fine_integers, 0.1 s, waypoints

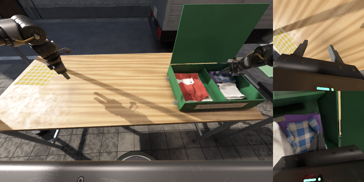R 696 -641 874, 51 4 -86, 86 2 51, 3. L 613 451 937, 25 17 -95, -77 -56 -30, 71. Base. Head 0 52. Camera 125 0 1373, 61 0 -79, 0 -100 0
69617,-64076,87404,19006,19637,5636,280,61298,45149,93667,-25573,12989,-2168,7078,0,0,0,-3,9084

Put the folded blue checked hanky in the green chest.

70967,-63572,86177,18805,19512,5520,565,61260,45208,93660,-25644,12950,-2171,7078,-14,1,-2,-105,9079
